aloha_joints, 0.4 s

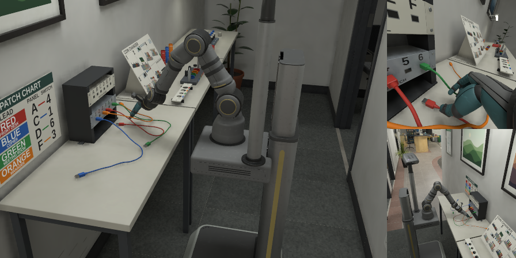R joints 0 23 -9 127 50 -26 29, 526 -120 53, 62 15 -77, 22 -97 0, 15, tips 12 20 105, 13 58 105, 5 37 62. Torso joints 493. Base. Camera -102 1437 797, 19 -88 -44, -98 -22 2
[-0.006, 0.410, -0.163, 2.213, 0.867, -0.451, 0.506, 0.19, 0.012, 0.020, 0.105, 0.013, 0.058, 0.105, 0.005, 0.037, 0.062, 0.493, 0.000, 0.000, 0.000]

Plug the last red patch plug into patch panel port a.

[-0.029, 0.504, -0.157, 2.124, 0.911, -0.470, 0.491, 0.19, 0.012, 0.020, 0.105, 0.013, 0.059, 0.105, 0.005, 0.037, 0.062, 0.493, 0.000, 0.000, 0.000]
